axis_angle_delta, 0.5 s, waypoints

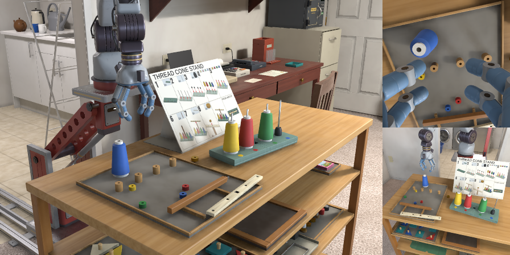R 610 -263 199, 1 0 -100, 17 99 0, 46, tips 18 -31 146, 18 31 147, -18 31 146, -18 -31 146. Base. Camera 1521 -1093 564, -61 73 -32, 77 64 0

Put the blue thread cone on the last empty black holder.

position: -2.6 -4.5 -6.2; rotation: -0.52 0.48 -0.70 0.7; gripper: 4.5; thumb: 0.0 0.0 0.0; index: 0.0 0.0 0.0; middle: 0.0 0.0 0.0; ring: 0.0 0.0 0.0
base: 0.0 0.0 0.0
